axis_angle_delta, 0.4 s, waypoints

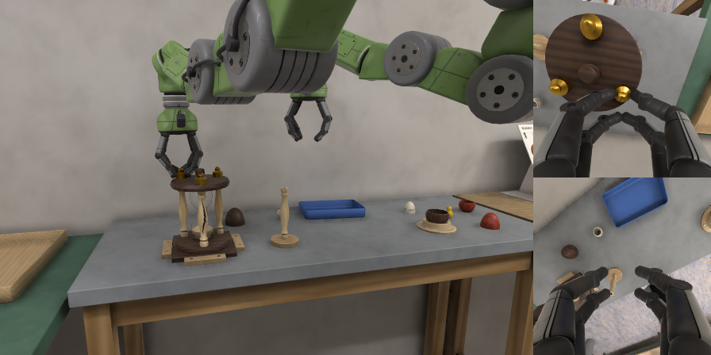R 543 -194 262, 0 0 -100, -80 -60 0, 37, tips 18 -27 147, 18 26 147, -18 26 147, -18 -26 147. L 665 113 186, 0 0 -100, 31 95 0, 18, tips 18 17 146, 18 -17 146, -18 -6 143, -18 6 143. Base. Camera -131 440 334, 79 -58 -20, -60 -80 -1

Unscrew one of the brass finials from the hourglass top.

right position: 0.0 0.0 0.0; gripper: 3.7; thumb: 0.0 0.0 0.0; index: 0.0 0.0 0.0; middle: 0.0 0.0 0.0; ring: 0.0 0.0 0.0
left position: -0.3 1.6 0.0; rotation: 0.00 0.00 1.00 52.3; gripper: 0.3; thumb: 0.0 -1.0 -0.4; index: 0.0 1.4 -0.5; middle: 0.0 0.4 -0.1; ring: 0.0 -0.4 -0.2
base: 0.0 0.0 0.0
